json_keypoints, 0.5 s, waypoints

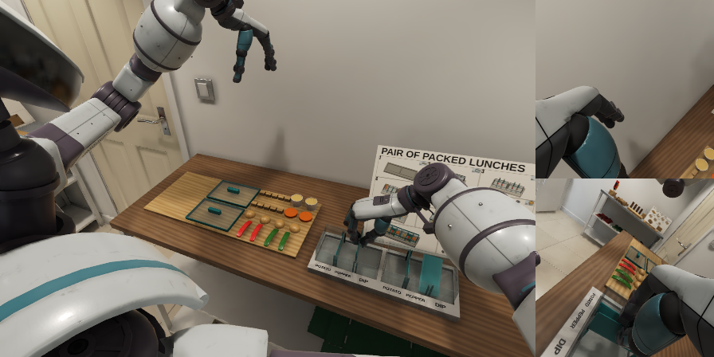R 666 -170 105, 0 14 -99, -28 95 13, 0, tips 21 49 153, 29 68 154, 6 69 154. L 719 240 488, 0 0 -100, -100 0 0, 119, tips 22 14 152, 30 -130 154, 6 -130 154. Base. Camera 88 -388 716, 59 57 -57, 66 -75 -6
{"right": {"points": [665.5, -186.3, 223.9, 668.7, -179.4, 103.7, 663.0, -160.4, 106.3], "thumb": [20.8, 49.2, 152.7], "index": [29.3, 67.7, 154.4], "middle": [6.2, 68.5, 154.3]}, "left": {"points": [719.6, 239.6, 607.8, 650.0, 240.0, 487.8, 789.0, 240.0, 487.8], "thumb": [21.5, 13.6, 151.9], "index": [29.9, -129.6, 153.6], "middle": [5.8, -130.1, 154.5]}, "base": [0.0, 0.0, 0.000]}

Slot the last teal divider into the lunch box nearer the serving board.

{"right": {"points": [671.1, -184.7, 188.1, 671.5, -179.6, 67.8, 665.8, -160.6, 70.3], "thumb": [23.9, 59.2, 149.7], "index": [29.3, 60.8, 151.4], "middle": [6.3, 64.9, 152.7]}, "left": {"points": [719.3, 239.7, 607.9, 649.6, 239.6, 488.0, 788.6, 239.7, 487.8]}, "base": [-0.1, -0.2, 0.000]}
